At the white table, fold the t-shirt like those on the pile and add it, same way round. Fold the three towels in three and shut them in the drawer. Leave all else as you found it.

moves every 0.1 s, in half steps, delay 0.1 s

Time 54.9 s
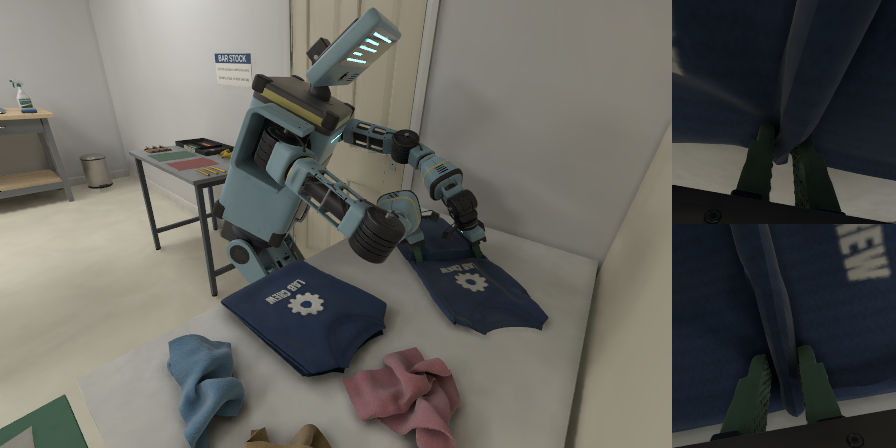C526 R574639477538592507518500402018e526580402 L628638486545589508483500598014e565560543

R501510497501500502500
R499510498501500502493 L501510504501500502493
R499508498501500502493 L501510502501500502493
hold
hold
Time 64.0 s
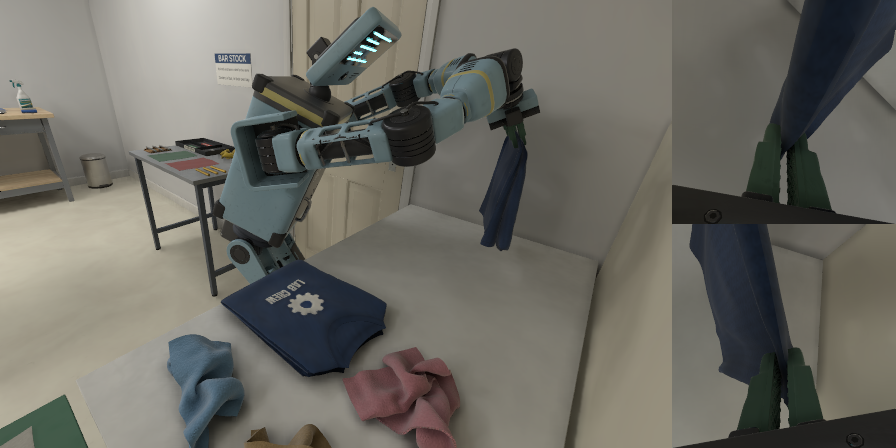C526 R627540465555581519582452470008e540529416 L646539517556578528418549530007e562512555

R554494496499480490500 L515490507499478492500
R539498497498484494500 L510494503500484494500
R521498499
R506498500499498498500
hold
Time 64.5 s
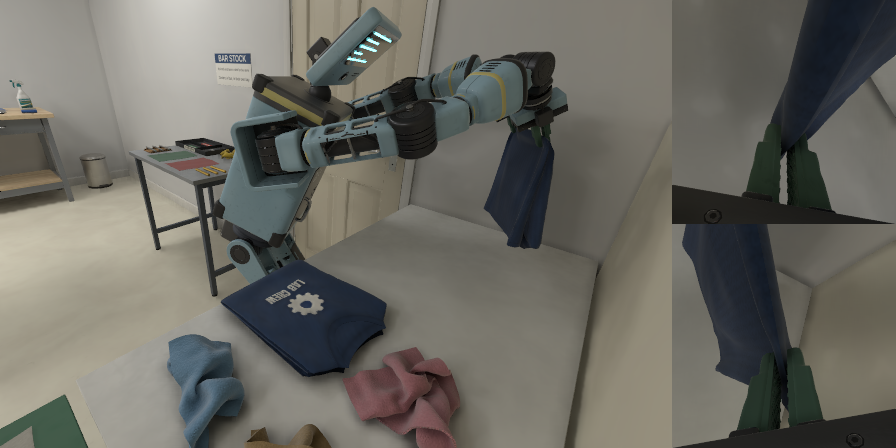C526 R640539464555579528583447485008e543528426 L649537518555575537417554515007e559517542

hold
hold
L501500502
hold
hold
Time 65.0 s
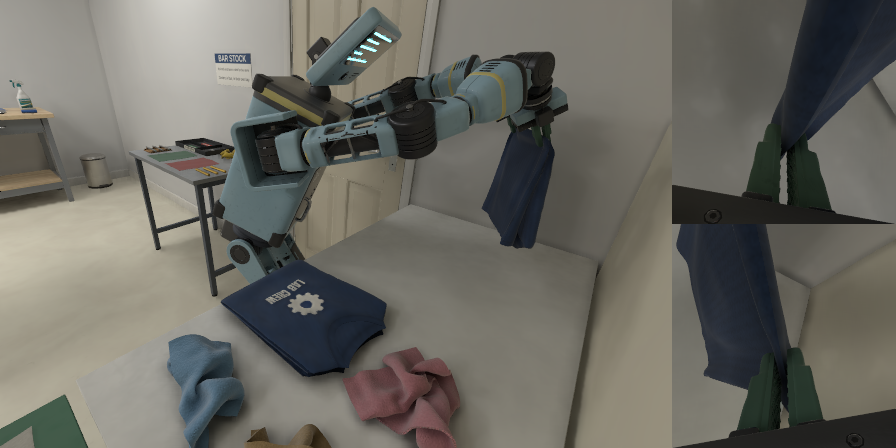C526 R640539464556578528583446485008e543528426 L649537518555575537417554516007e560517543

R500500500
hold
hold
L500500500
hold
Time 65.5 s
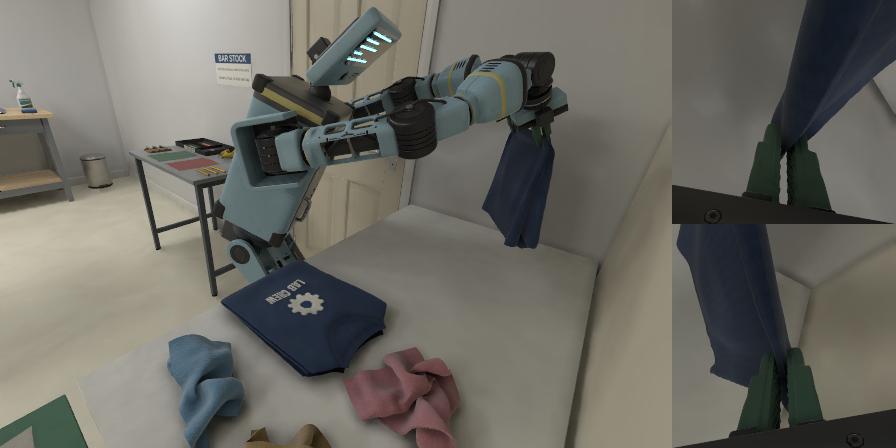C526 R640539464556578528583446485008e543528426 L649537518555575537417554516007e560517543

hold
hold
hold
hold
B497497496
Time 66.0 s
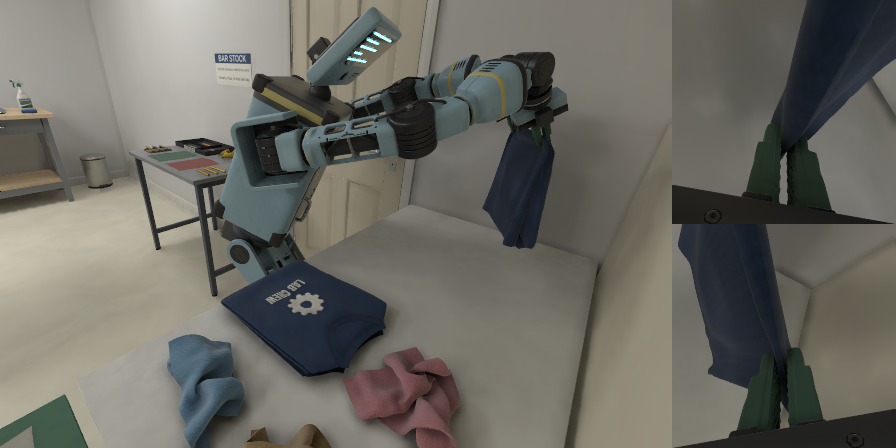C526 R640539464556578528583446485008e543528426 L649537518555575537417554516007e560517543

B493492491
B489488485
B485483480
B481479475
B477476471
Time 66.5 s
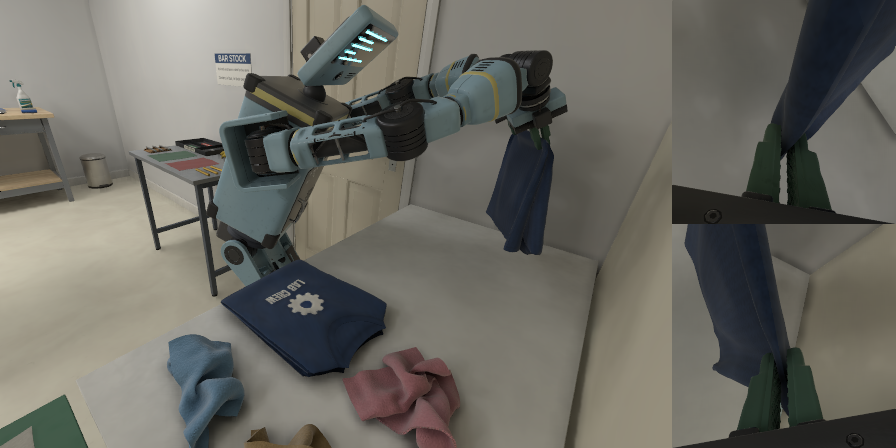C526 R633539453557578525582446481008e534528419 L644537507557575534418554519007e555517535

B474473467
B472470463
B469467460
B467465458
B466464457
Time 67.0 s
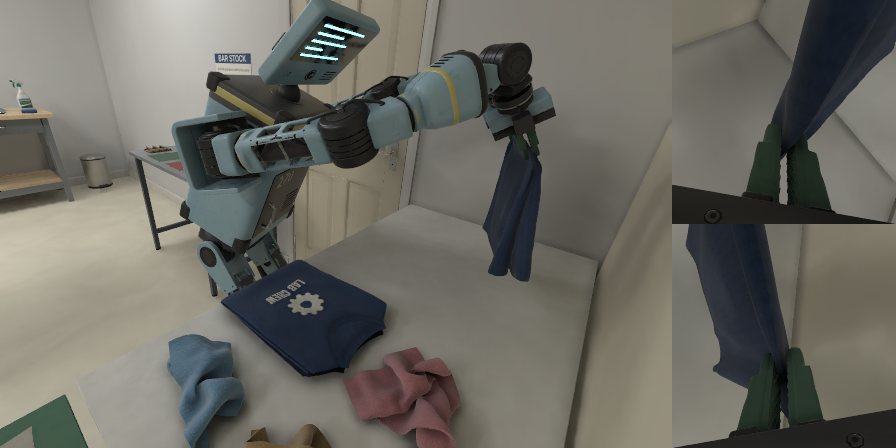C526 R606539420560578518579446471008e504528399 L625537472561575527421554529007e540517511

B466464456
B465464455
B465465456
B467466457
B469467459
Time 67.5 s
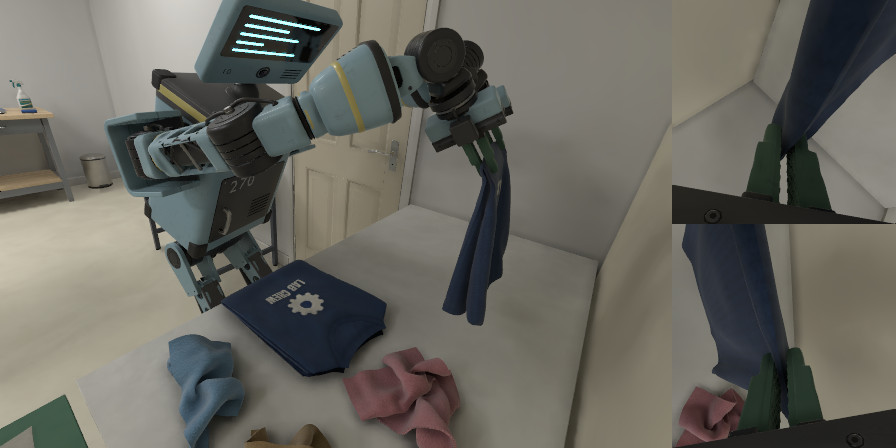C526 R566539383562578508573446458008e462528379 L592537431564575517427554542007e516517483

B471469462
B473471465
B476474469
B479478474
B483482478
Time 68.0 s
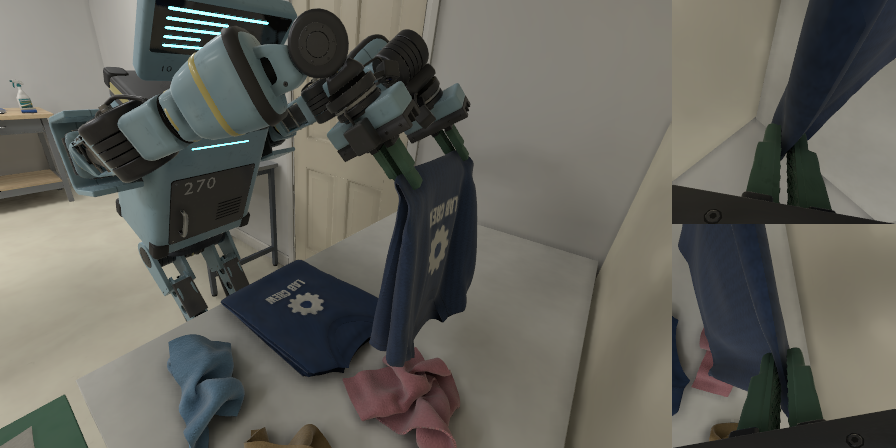C526 R527539357562578499567446449008e424528368 L561537401566575507434554552007e492517464

B488486483
B492491489
B496496495
hold
hold
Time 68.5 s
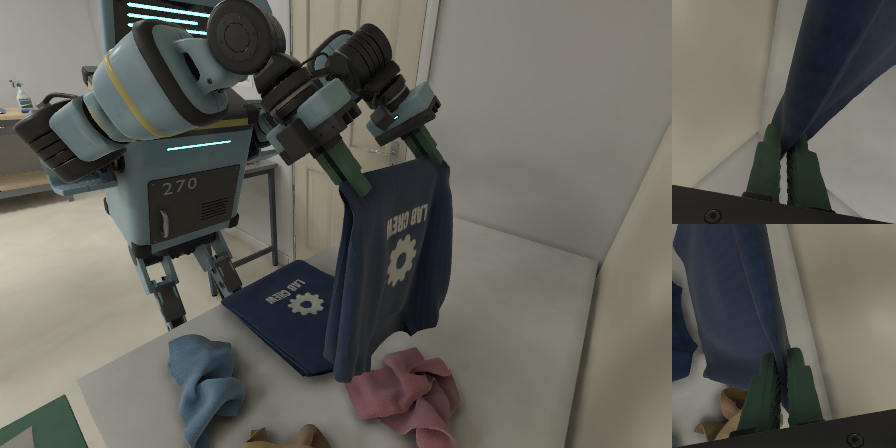C526 R511539349562578496564446445008e409528365 L547537390567575504437554556007e482517457

hold
hold
hold
hold
hold
